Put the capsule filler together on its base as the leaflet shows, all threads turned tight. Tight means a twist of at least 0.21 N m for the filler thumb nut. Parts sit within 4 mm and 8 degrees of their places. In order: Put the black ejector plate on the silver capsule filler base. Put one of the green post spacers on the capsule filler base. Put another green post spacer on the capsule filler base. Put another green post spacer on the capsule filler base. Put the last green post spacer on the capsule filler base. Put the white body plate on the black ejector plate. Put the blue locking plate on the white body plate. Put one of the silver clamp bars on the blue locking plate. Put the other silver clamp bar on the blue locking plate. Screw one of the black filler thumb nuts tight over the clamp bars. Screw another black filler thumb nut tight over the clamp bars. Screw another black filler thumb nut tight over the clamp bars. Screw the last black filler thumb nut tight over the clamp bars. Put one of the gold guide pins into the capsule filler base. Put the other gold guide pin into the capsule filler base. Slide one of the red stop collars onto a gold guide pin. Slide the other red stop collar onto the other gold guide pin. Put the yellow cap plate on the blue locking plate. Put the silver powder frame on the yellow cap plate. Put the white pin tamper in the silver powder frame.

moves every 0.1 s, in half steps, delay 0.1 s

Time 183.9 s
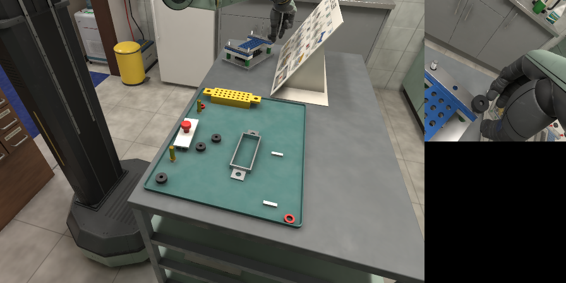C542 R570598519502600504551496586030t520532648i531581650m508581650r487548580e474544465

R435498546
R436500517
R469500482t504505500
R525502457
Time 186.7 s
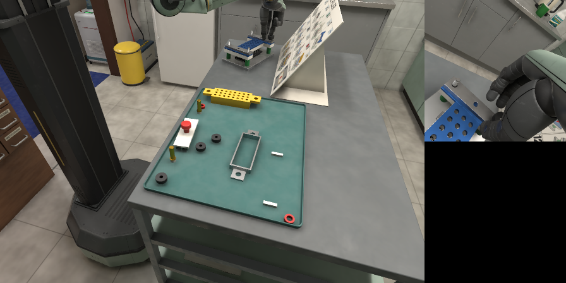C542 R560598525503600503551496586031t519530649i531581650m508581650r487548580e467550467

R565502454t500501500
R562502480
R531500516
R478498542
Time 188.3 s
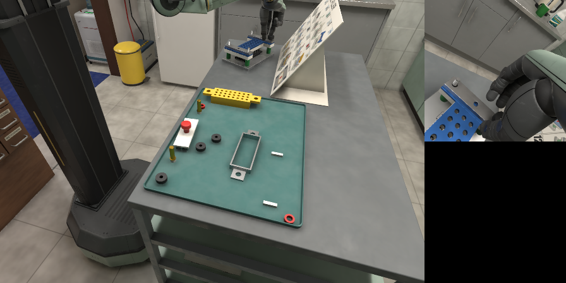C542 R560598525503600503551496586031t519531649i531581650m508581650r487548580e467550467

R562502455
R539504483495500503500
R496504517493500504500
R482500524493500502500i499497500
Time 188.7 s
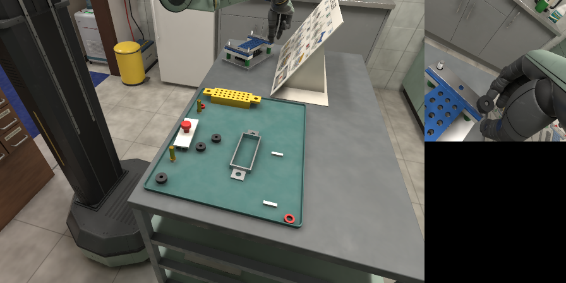C542 R567599519501600502551498586030t520532649i531582650m508581650r487548580e472546465

hold
Rt499499500
hold
hold
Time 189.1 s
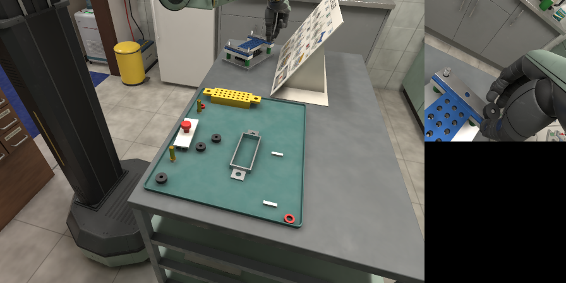C542 R565599522501600500551500586030t520532649i530580650m508581650r487548580e472546467

hold
R519496498504500499500
R533494500509502498500i500501500
R495496519507502498500
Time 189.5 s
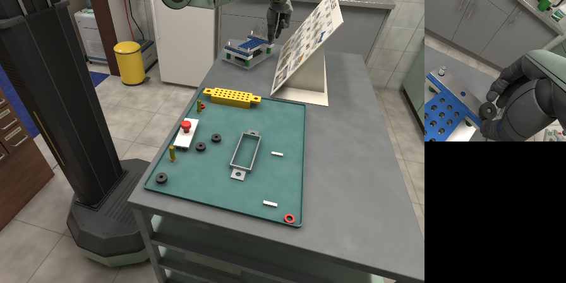C542 R568598522501600502551498586030t519531649i530580650m508581650r487548580e473544467

R444500536
R436502517t503502500
R464500485t505506499
R520500460t502502500
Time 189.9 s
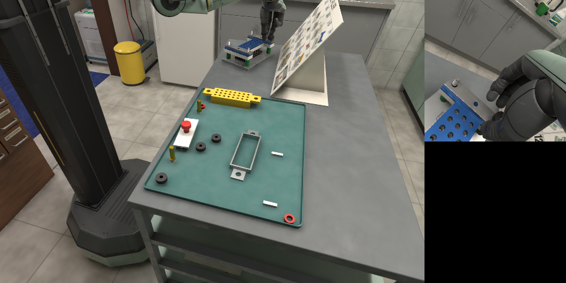C542 R560598525502600504552496585031t519530649i530581650m508581650r487548580e467550467

R565502454t500501500
R567502479
R531502516
R475498543i500498500
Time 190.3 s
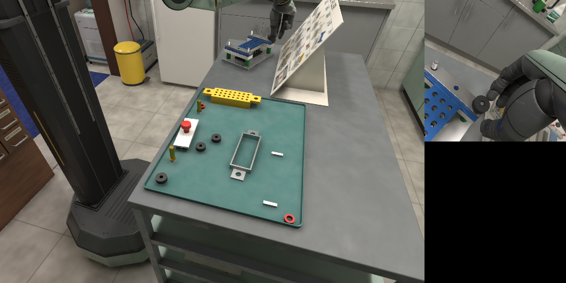C542 R570599519501600504552496585030t519532649i530582650m508581650r487548580e474544465

R433496548i500499500
R436500519t503501500
R469500482t505505499
R525502457
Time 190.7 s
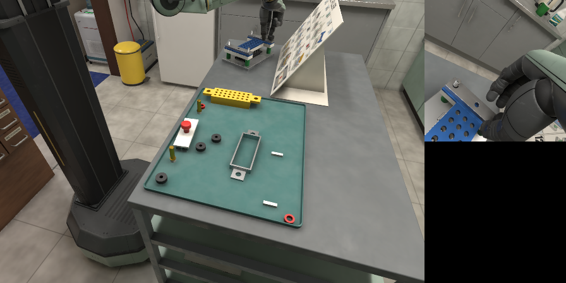C542 R560598525502600503552496585031t519531649i530581650m508581650r487548580e467550467

R564502456t500501500
R562502482t499500500
R531500516500500500500
R476498541
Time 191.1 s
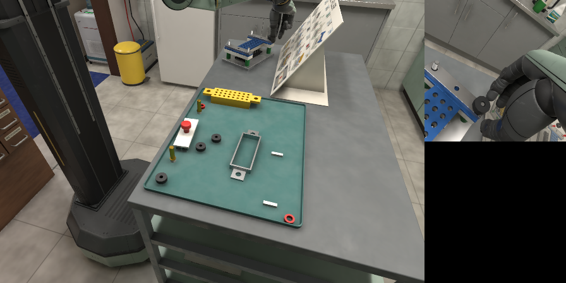C542 R570599520501600504552496586030t519532649i531581650m508581650r487548580e474544465

R435498546
R436500517t503501500
R467500484t505505500
R522502458
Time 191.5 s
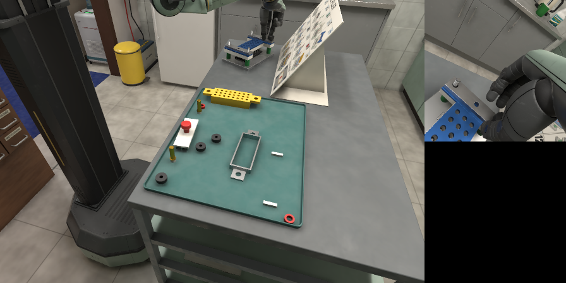C542 R560598525503600504552496586031t519531649i530581650m508581650r487548580e467550467

R564504456
R564502481
R533500516
R476498541
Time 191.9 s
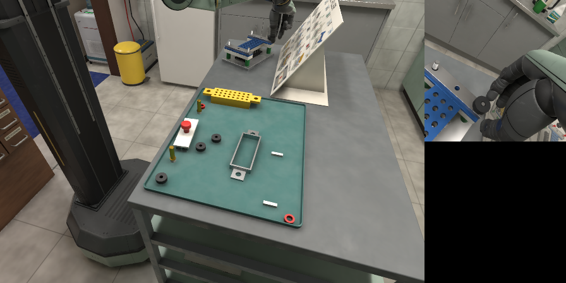C542 R570599520501600504552496586030t520532649i531581650m508581650r487548580e474544465

R435498546
R436500517
R469500484
R524502459
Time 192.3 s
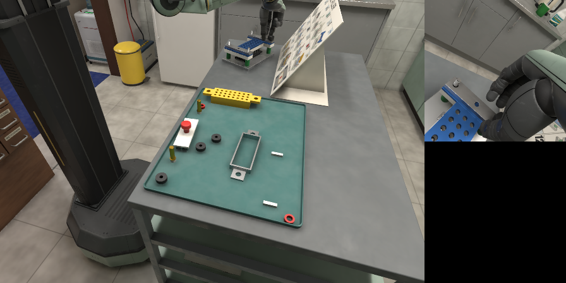C542 R560598525503600504552496586031t520531649i530581650m508581650r487548580e467550467

R565502454
R562502480
R531500518
R476498541
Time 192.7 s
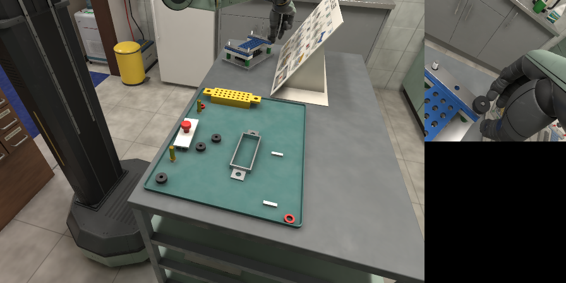C542 R570599520501600504552496586030t520532649i531581650m508581650r487548580e474544465

R436496544
R436500517
R469500484
R524504459
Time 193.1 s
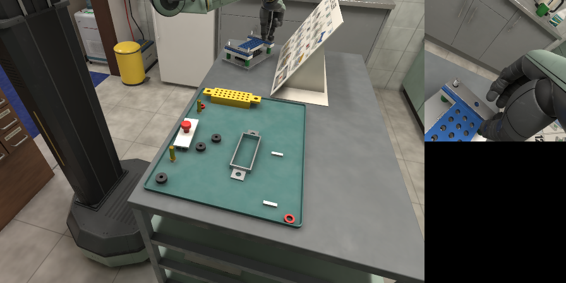C542 R560598525503600504552496586030t520531649i530581650m508581650r487548580e467550467

R565504454
R562502480
R531500518
R476498541
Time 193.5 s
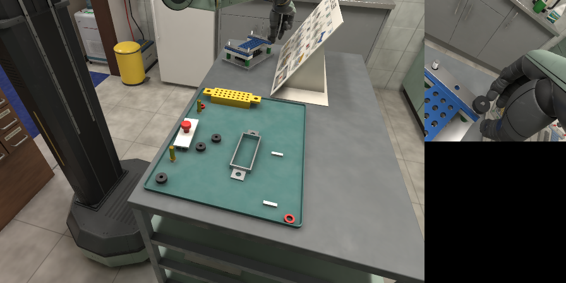C542 R570599519501600504552496586030t520532649i531581650m508581650r487548580e474544465

R435496546
R436500517
R469500484t504505499
R524502459t500501500
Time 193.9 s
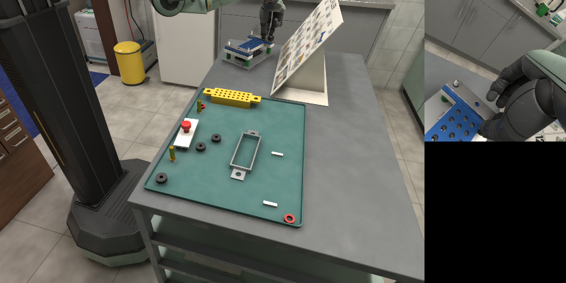C542 R560598525503600504552496586031t520531649i530581650m508581650r487548580e467550467

R565502454
R562502480
R531500518
R476498541
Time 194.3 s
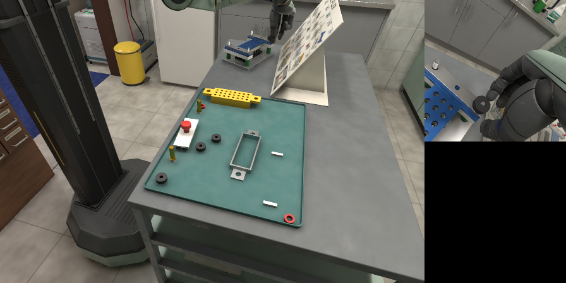C542 R570599520501600504552496586030t519532649i531581650m508581650r487548580e474544465

R436496544
R436500517
R466500486t507506499
R522502458t502501500
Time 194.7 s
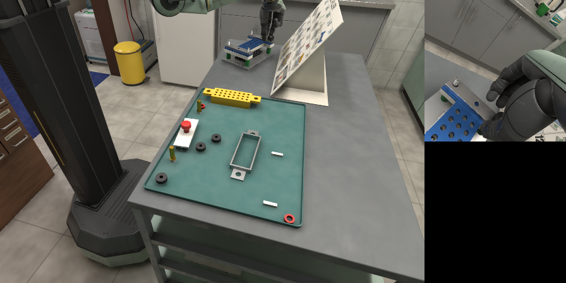C542 R560598525503600504552496586031t519531649i530581650m508581650r487548580e467550467

R560504455
R541504483495500503500t499499500
R497504520493500504500
R482500524495500503500i500497499
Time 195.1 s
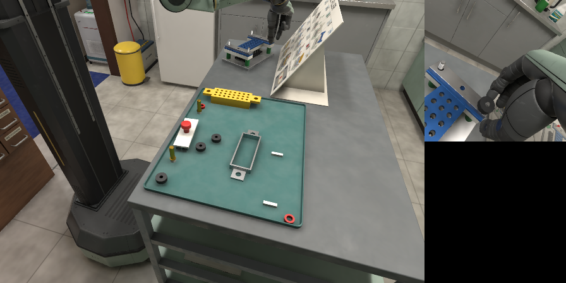C542 R567600520500600502551498586031t520531649i531582650m508581650r487548580e472546465

hold
hold
hold
Ri500501500
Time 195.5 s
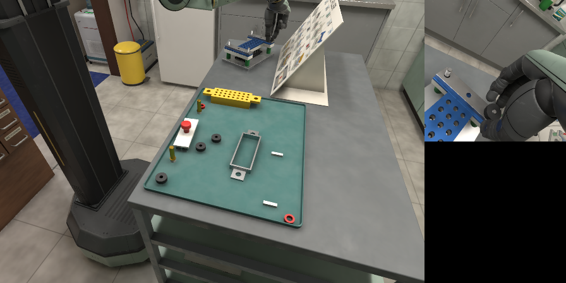C542 R565599522500600501551500586030t520531649i531580650m508581650r487548580e472546467

hold
R498498501498500500500t500504500i500498500m500496500
R500500502t500505500i500496500m500495500
R501500502t500505500m500495500
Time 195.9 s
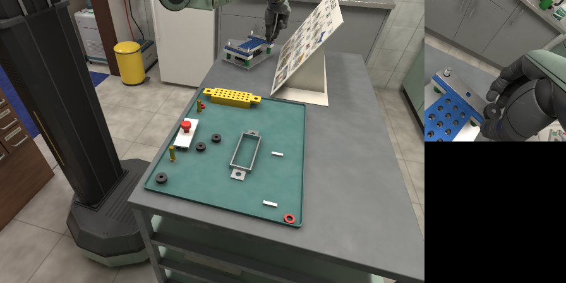C542 R565599522500600500551500586028t520533649i531580650m508579650r487548580e472546467

Rt500500499i500496500m500495500
Rt500500499i500496501m500495500
Ri500496501m500495500
Ri500495500m500500499
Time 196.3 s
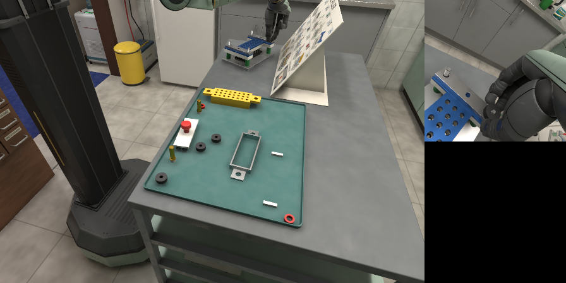C542 R565599522500600500551500586023t520532648i531575650m508574650r487548580e472545467

Rt499500500i500493499
R499502498500514500500i500493499
R498500500500538500500t500507499i499496499m500495499r500500499
R498500500498554500500t502520495i498491497m499489497r500500497
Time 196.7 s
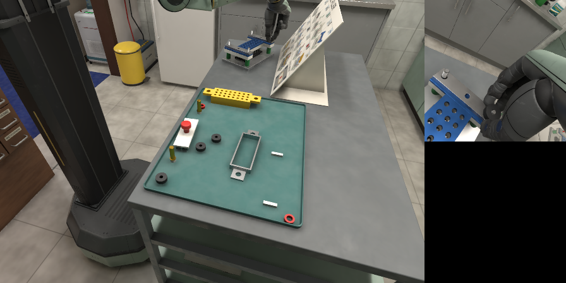C542 R565599522500600500558500581022t519532648i532571651m508574649r487548580e471546467

R498502500498560500500t504531490i497485494m499484494r500500496
R500500498500560500500t504532488i497484493m498482491
R500500498500560500500t505532488i497484493m499480491r500500497
R500500498498560500500t507532488i496486494m498478490r500500497
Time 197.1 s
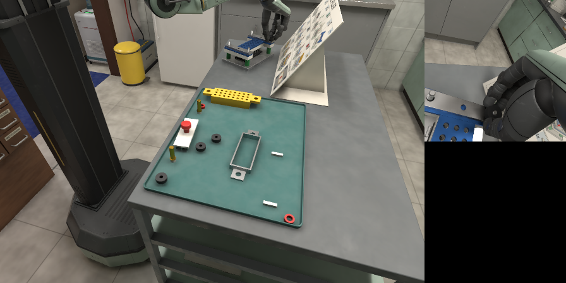C542 R565599523499600500588501548016t516536648i531567649m508575650r487548576e463552470

R501500496498560500500t510531489i497487495r500500497
R501500496498562500500t512531489m497476489r500501497
R499500494498562501500t514531489i497489496m499475488r500501497
R501498496500562502500t514530489i496488495m501478489r500501497
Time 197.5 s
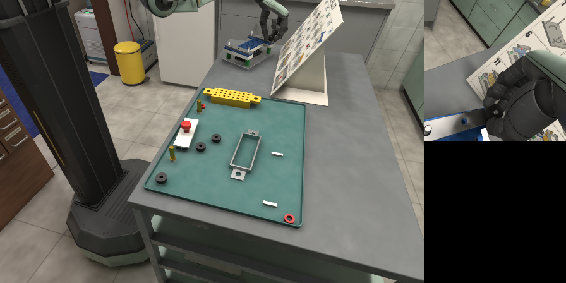C542 R565600523500600500600500505013t512537647i532566649m506573651r487549572e460553475

R500500498500562502500t513530489i496486494m501479489r500501497
R499500498498560501500
R498500500498560501500
R499498498498562500500t518533488i495484494m499476488r500501498
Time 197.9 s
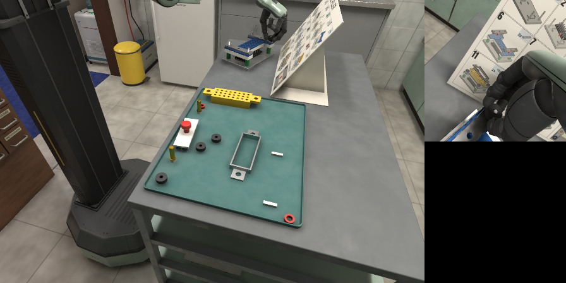C542 R565600523500600501592501460013t510537647i532566649m508573651r487550569e463547482

R497498497500562500500
R495496497500550500500t526533488m497474487r500501499
R493496496500526502500t530534488m493475488
R491498496t530534488m493474487
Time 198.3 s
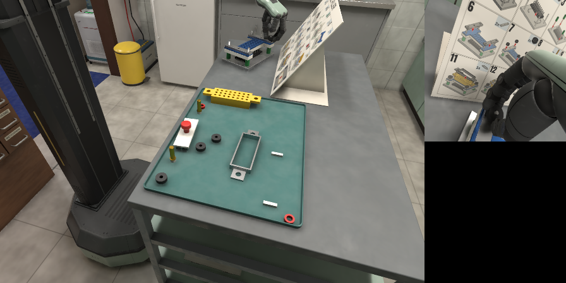C542 R566600523501600500571499429011t505538646i531563649m512575651r487551567e470536491

Rt530534487m497472485
Ri496486494m502474487
hold
R498498500500500500500
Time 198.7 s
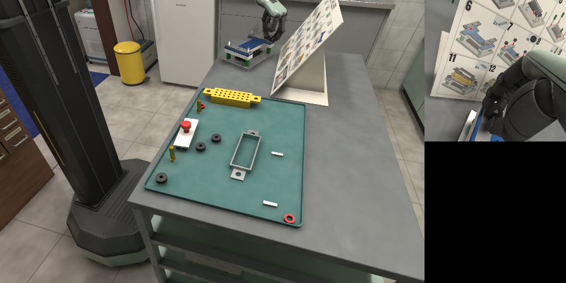C542 R565599523500600500571500429013t511538647i533565650m509575652r487551567e470536491

Ri494484493m496473486
hold
hold
Rt514521494i495490496m497483492
R498500500500506502500t503504499i499498499m500497499
